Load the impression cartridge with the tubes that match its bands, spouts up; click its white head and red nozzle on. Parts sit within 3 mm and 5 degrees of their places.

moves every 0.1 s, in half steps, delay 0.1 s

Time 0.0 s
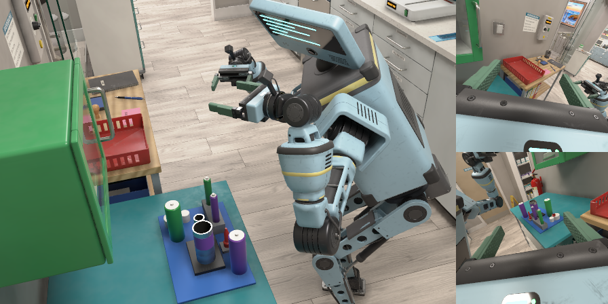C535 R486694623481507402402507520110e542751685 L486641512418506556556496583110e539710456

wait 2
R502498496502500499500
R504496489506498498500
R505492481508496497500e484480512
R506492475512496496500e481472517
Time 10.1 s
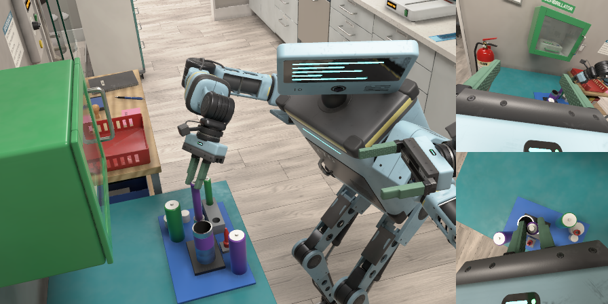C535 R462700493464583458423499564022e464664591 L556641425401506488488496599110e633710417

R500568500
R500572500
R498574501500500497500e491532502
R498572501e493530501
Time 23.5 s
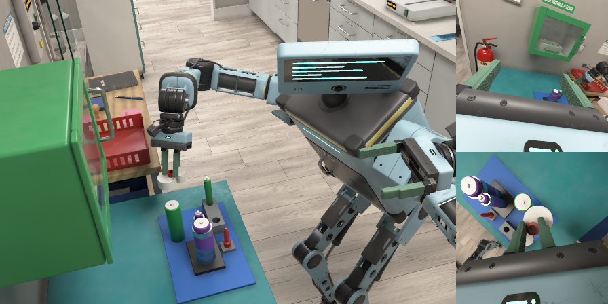C535 R443709522490593464404500527023e461676618 L556641425401506488488496599110e633710418

R523484464500462500500
R521498466500462500500
R523502464497462500500
R525502463497462500500
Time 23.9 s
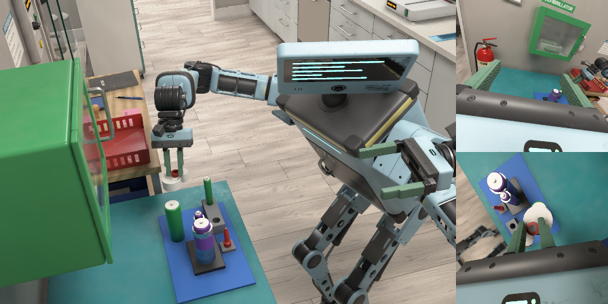C535 R448706515501593462400501499023e460674610 L556641425401506488488496599110e633710417

R523502464500464500500
R523502464500464500500
R524502466500462500500
R524502466500462500500e503496458
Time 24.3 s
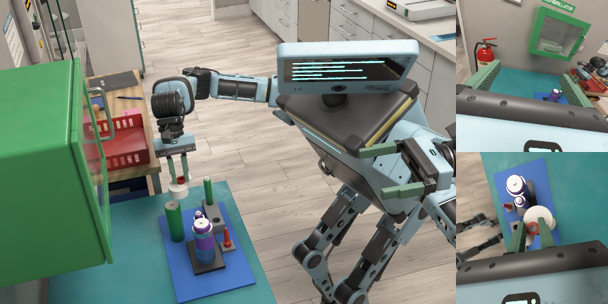C535 R453706507512592463404501471023e460676602 L556641425401506488488496599110e633710417

R523500467500462500500e504496456
R523500467500464500500
R524502466500464500500
R521502466498462501500
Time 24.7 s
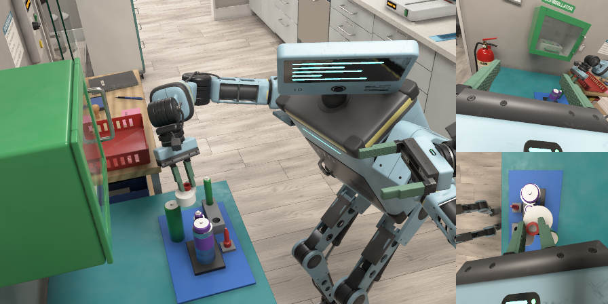C535 R458707500522592468416502446023e460676592 L556641425401506488488496599110e633710417

R523502467498462501500
R523500467500462500500
R523502467500464500500
R521506468500466500500
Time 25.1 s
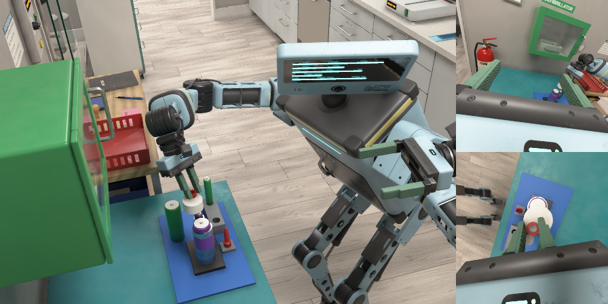C535 R463707493531592475435501424023e463677580 L556641425401506488488496599110e633710417

R518510474500468500500
R511520484500480500500
R505530494500490500500
R502522499
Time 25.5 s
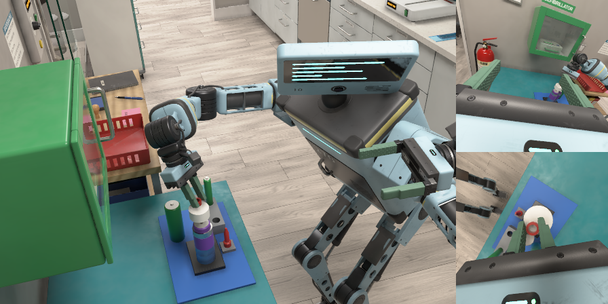C535 R467710488535592482450502413023e466678571 L556641425401506488488496599110e633710417

hold
R500500500
hold
R500502500
R502508499501500502500
R503514500
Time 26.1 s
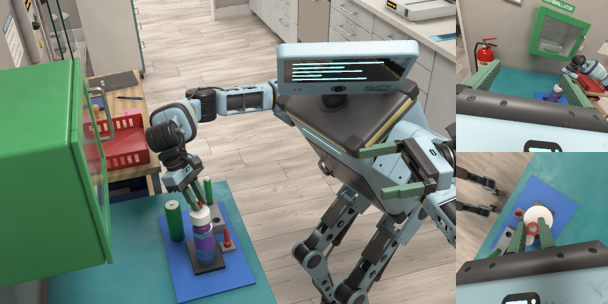C535 R467712488535592482451501413023e465680571 L556641425401506488488496599110e633710417

R503516500
R498516501
R500516500
R500516500
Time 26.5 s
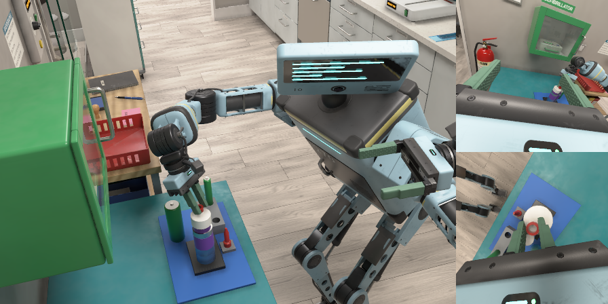C535 R467715488535592482451502413023e465681571 L556641425401506488488496599110e633710417

R500516500
R500516500
R500516500
R500516500
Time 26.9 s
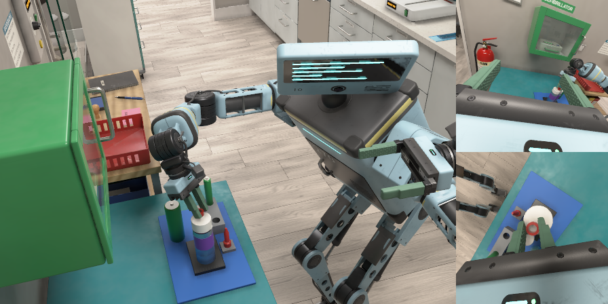C535 R467719488535592482451502413023e465683572 L556641425401506488488496599110e633710417

R500520500
R500528500
R500534500
R500538500503500500500
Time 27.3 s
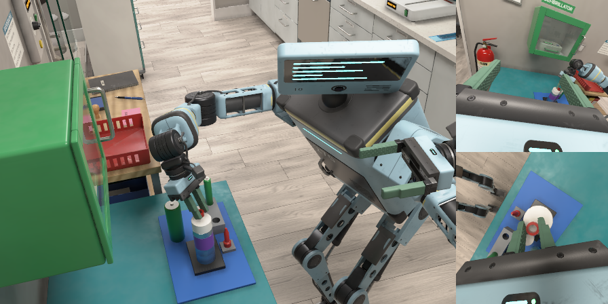C535 R467719488535592481451501413023e464684572 L557641425401506488488496599110e633710417

hold
R500536500
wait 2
R500522500
R499508498
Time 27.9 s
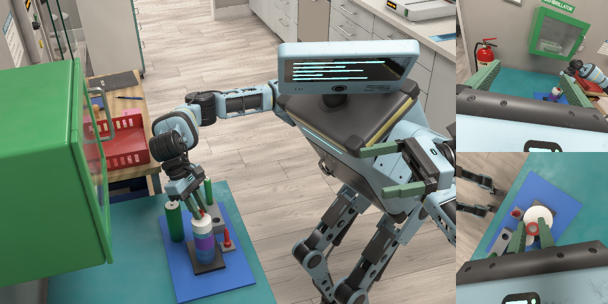C535 R467720488534592481451500413023e464684572 L557641425401506488488496599110e633710417

R499500498
R500494500
hold
hold
hold
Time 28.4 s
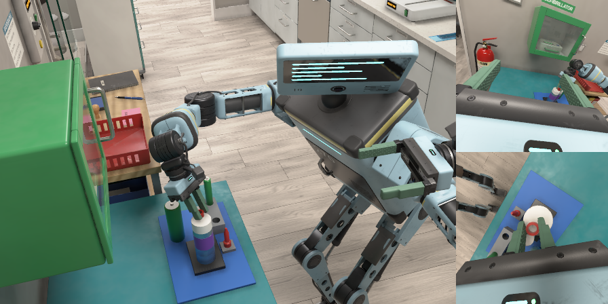C535 R467720488535592482451501413023e464684572 L556641425401506488488496599110e633710417

R500500500500500500500
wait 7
R500500500500500500515
hold
hold
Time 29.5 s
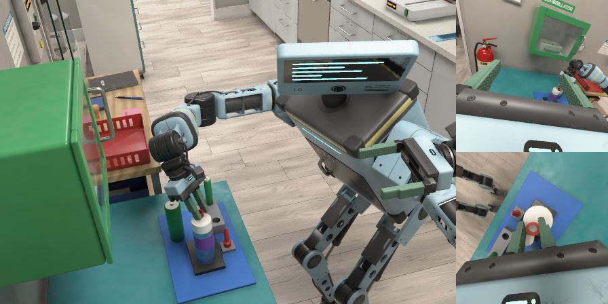C535 R467720488535592482451501413031e464684572 L556641425401506488488496599110e633710417

hold
R500496500
R500478500503500500500
R502458499503502500504
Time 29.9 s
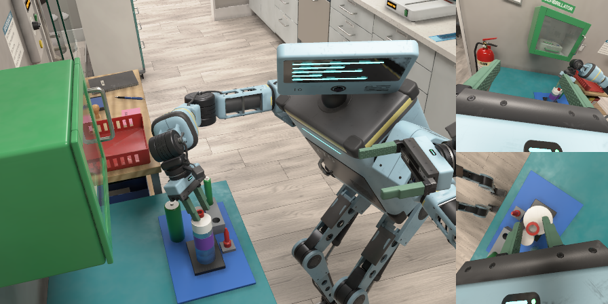C535 R467719488535592482451501413038e464684572 L556641425401506488488496599110e633710417

R507450502499512498500
R514456505498522497500
R516472508496530495500
R519490508495534494500
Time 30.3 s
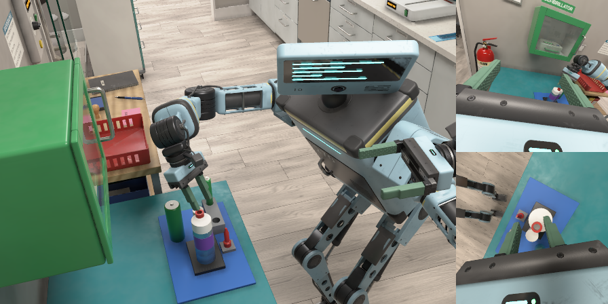C535 R469709488533592478442502419042e465679573 L556641425401506488488496599110e633710417

R519500508495536494500
R519500508495536494500
R520498510494536495500
R519498508494534495500
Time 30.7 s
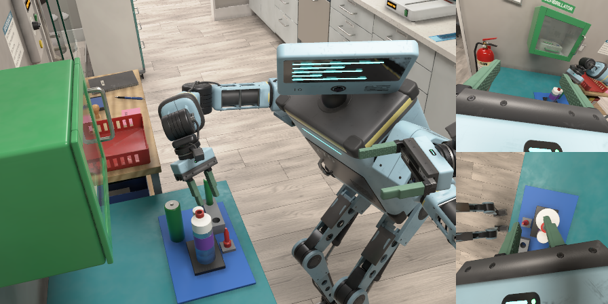C535 R473709490529589466422502437042e462680582 L556641425401506488488496599110e633710417

R519498508494536495500
R519498508495536496500
R517498509493536498500
R517502509493536498500e499486534
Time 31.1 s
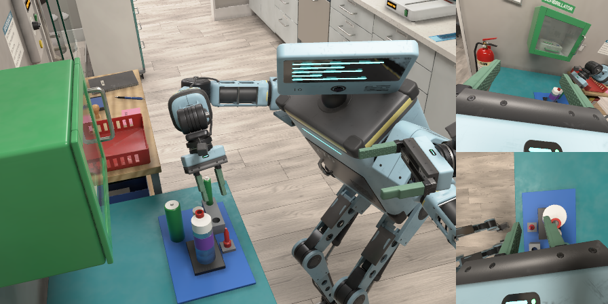C535 R477708492520587455408501460042e460680591 L556641425401506488488496599110e633710417

R517514509493536498500
R515530509493534498500
R515560509493532498500
R512582509496528498500
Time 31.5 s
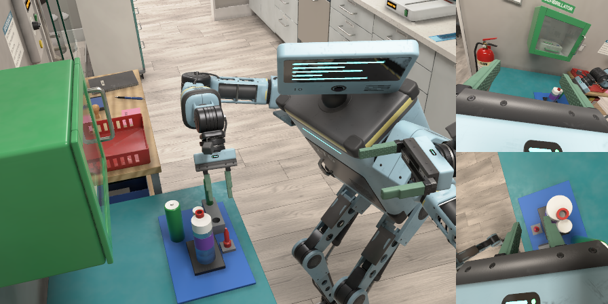C535 R480713494508584446401500486042e459678597 L556641425401506488488496599110e633710417

R508590507497518500500
R505586504497510500500
R501566502e498526504
R498544501e500514500
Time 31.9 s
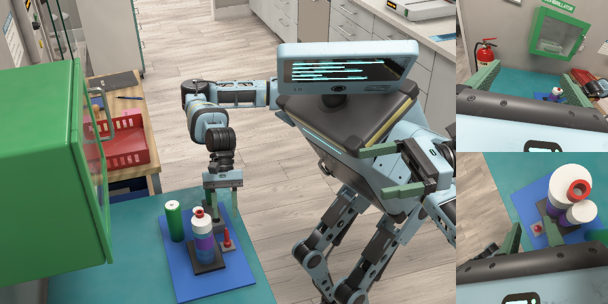C535 R482732495502583444400501498042e459687600 L556641425401506488488496599110e633710417

R498518501e500508500
R500506500
hold
hold
R500518500
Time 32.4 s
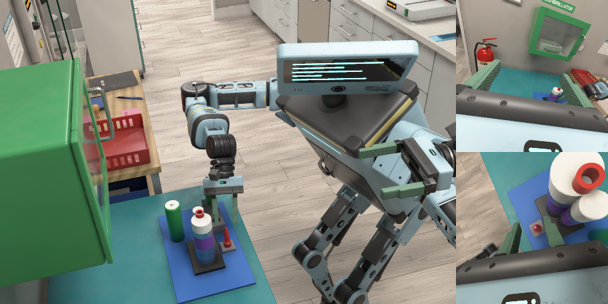C535 R482735495502583444400501498042e458689600 L556641425401506488488496599110e633710417

R497536500
R497554500500502500500
R499562498
R500558500
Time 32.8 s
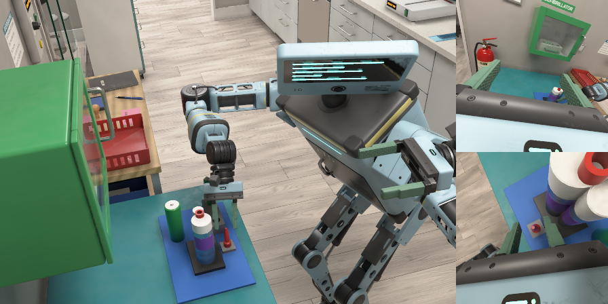C535 R481742495501583444400500499042e458693600 L556641425401506488488496599110e633710417

R499544498
R500526500
R500512500
hold
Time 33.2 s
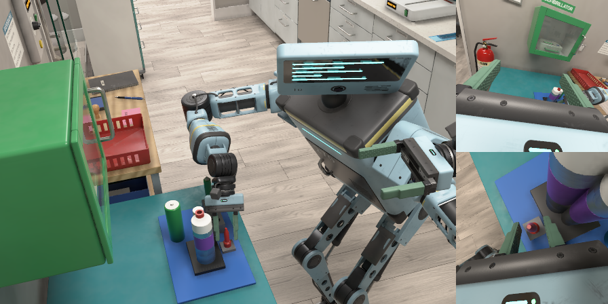C535 R481752495501583444400500499042e459698600 L556641425401506488488496599110e633710417

hold
R500500500500502500467
hold
hold
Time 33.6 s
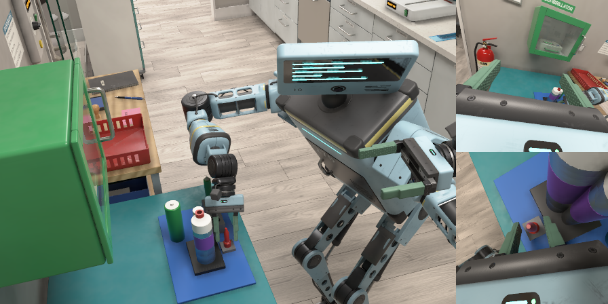C535 R481752495501583444400500499036e459699600 L556641425401506488488496599110e633710417

hold
hold
hold
R500496500500500500495e498488501
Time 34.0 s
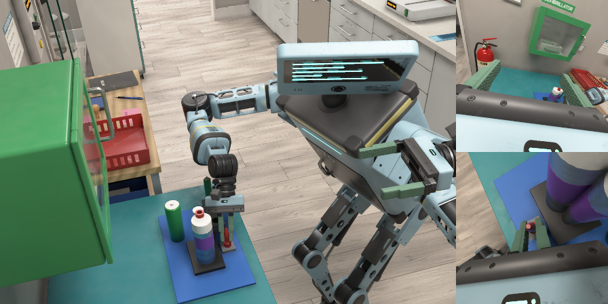C535 R481752495501583444400500500014e459699600 L556641425401506488488496599110e633710417

R500480500
R500462500
R499438498
R496418498500502500500
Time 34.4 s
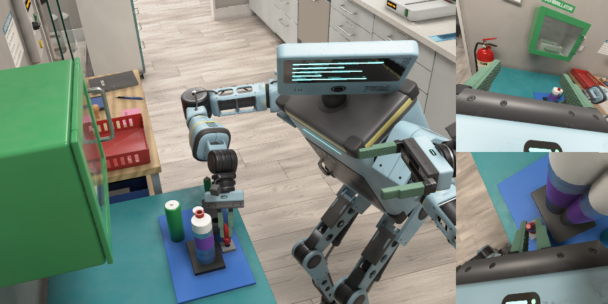C535 R481747495500583444400500500014e458696600 L556641425401506488488496599110e633710417

R492404496500506500500
R488398494500510500500e504440492
R483396491500516500500e504436489
R476398486500522500500e508440481
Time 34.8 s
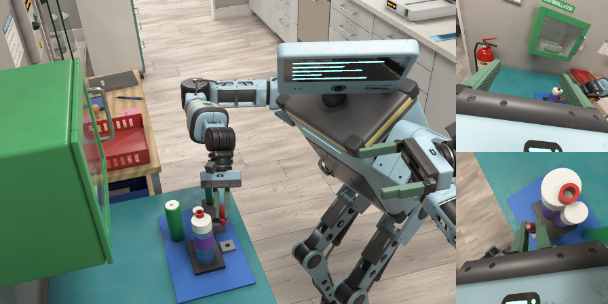C535 R479725494497583444400500506014e459685599 L556641425401506488488496599110e633710417

R469408483500528500500e510446477
R461410482498534501500
R458426482500536500500
R458436482500536500500
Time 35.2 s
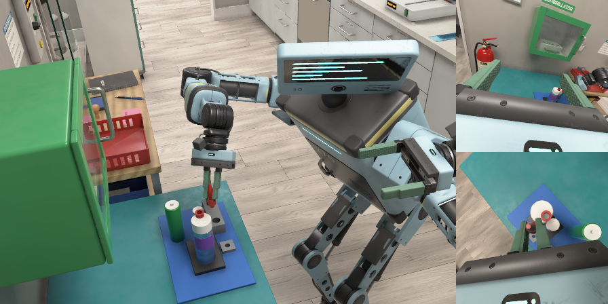C535 R472706490485583446404500527014e461673595 L556641425401506488488496599110e633710417

R462466484501534502500
R469500486500528503500
R481524492498516501500
R493532498500506500500
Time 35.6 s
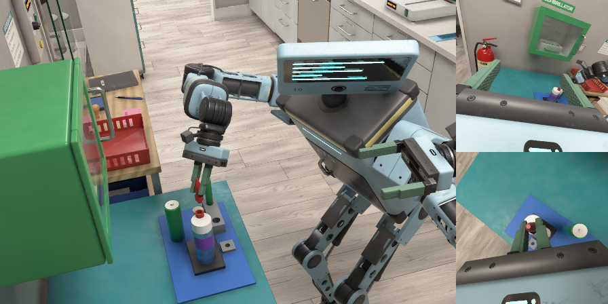C535 R465701487472583451412500548014e463667589 L556641425401506488488496599110e633710417

R498530501
R500522500
hold
R500502500
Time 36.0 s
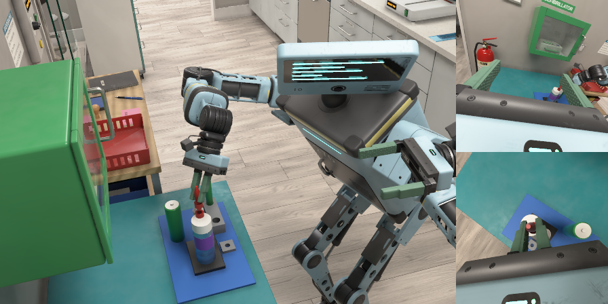C535 R464707487472583451413499549014e462670589 L556641425401506488488496599110e633710417

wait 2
R498502501
R497504502499500498500
R498510501
R500512500
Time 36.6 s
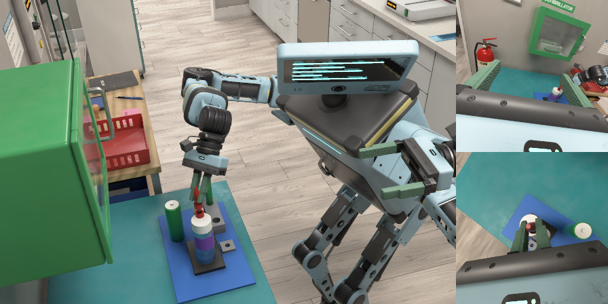C535 R464707487472583451413500549014e462671589 L556641425401506488488496599110e633710417

R500514500
R500512500
R500512500
R500512500
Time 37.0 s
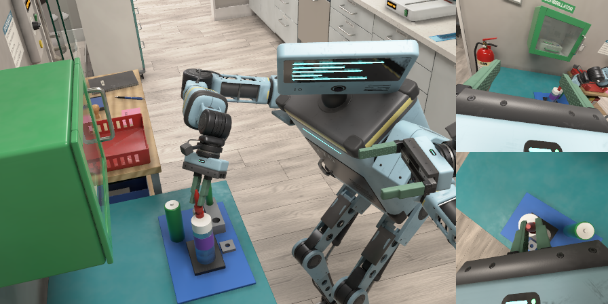C535 R464710487472582451413500549014e462672589 L556641425401506488488496599110e633710417

R500518500
R500522500
R500526500
R499530498e498506501
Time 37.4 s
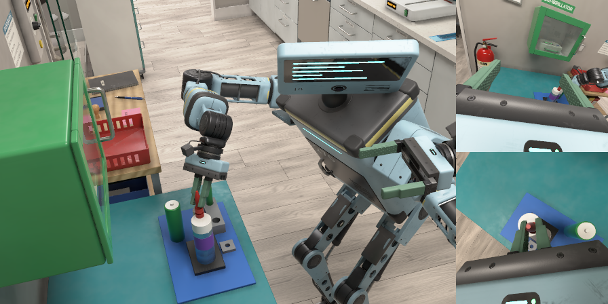C535 R464711487472582450413500549014e461673590 L557641425401506488488496599110e633710417

R499536498
R499534498
R499534498
hold
hold
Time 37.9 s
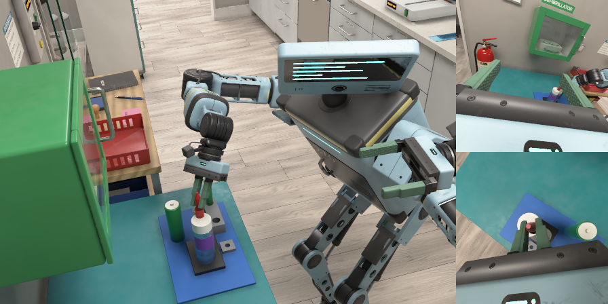C535 R464712487471581449413500549014e461673590 L557641425401506488488496599110e633710417

R499520498
R499508498
R499502498
R499496498
hold
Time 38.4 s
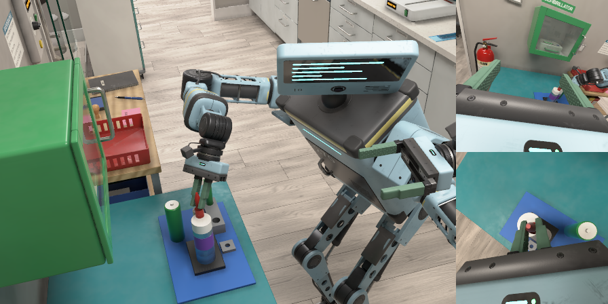C535 R464712487472583451413500549014e461673590 L556641425401506488488496599110e633710417

hold
R500494500500500500521
hold
hold
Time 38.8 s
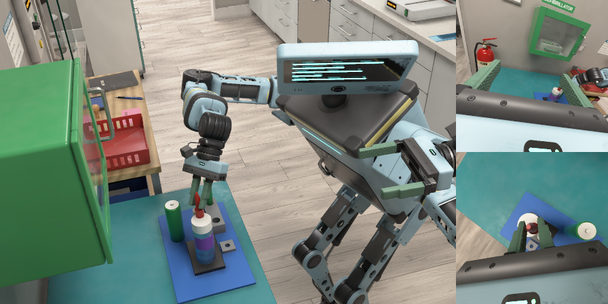C535 R464711487473583451413500549028e462673589 L556641425401506488488496599110e633710417

R500502500
R502494503
R507478512
R515458526500500500535
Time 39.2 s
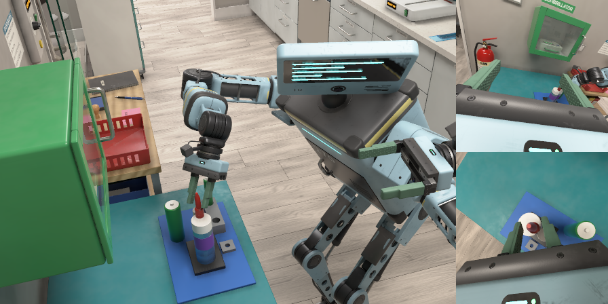C535 R464710488473583451413500549035e462672589 L556641425401506488488496599110e633710417

R525442542
R530436552
R534442560e508464547
R532454554
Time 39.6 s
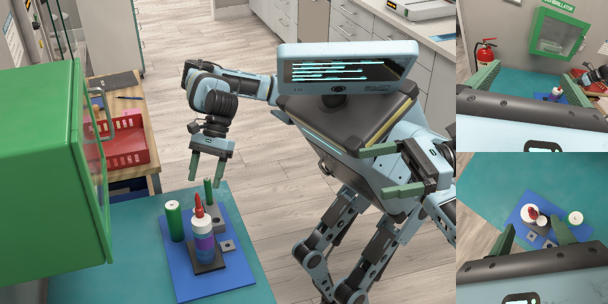C535 R469698497472583451413500549070e462667596 L556641425401506488488496599110e633710417

R523466540
R513480523
hold
hold
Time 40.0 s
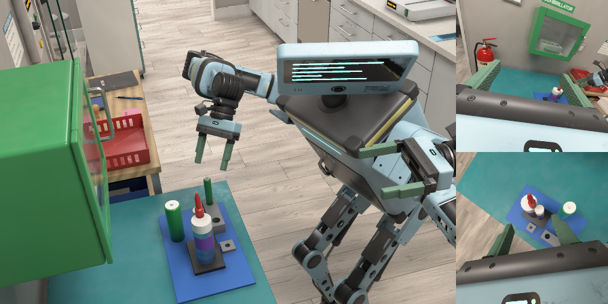C535 R474691505472583451413500549070e464662603 L556641425401506488488496599110e633710417

hold
hold
hold
hold
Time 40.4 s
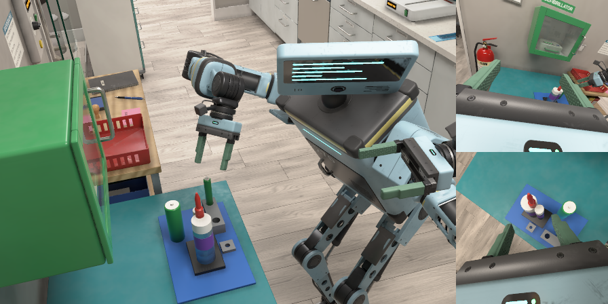C535 R474691504473583451413500549070e464662603 L556641425401506488488496599110e633710417

hold
hold
hold
hold
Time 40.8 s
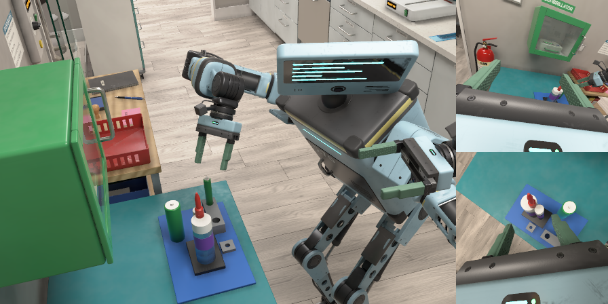C535 R474691504473583451413500549070e464662603 L556641425401506488488496599110e633710417

done
